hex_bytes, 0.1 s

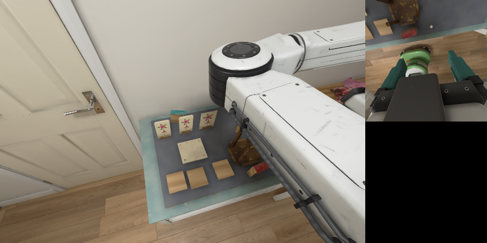R 424 332 221, 0 100 0, 97 0 26, 94. Base. Camera 681, 0 80 60, 100 0 0

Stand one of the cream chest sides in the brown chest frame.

80080080080080080000081C822802
